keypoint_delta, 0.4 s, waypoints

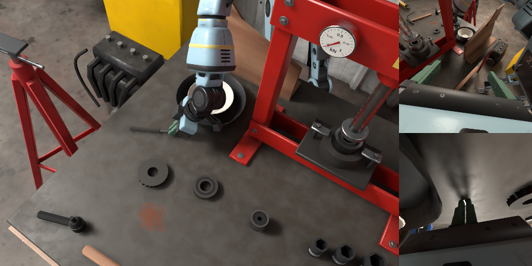R -71 931 599, -51 86 4, -8 0 -100, 5. L 589 622 758, -82 57 -6, 0 11 99, 110. Camera 947, 1 84 54, 100 -1 0

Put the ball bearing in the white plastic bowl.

R500500500502500525498500475 L500500500
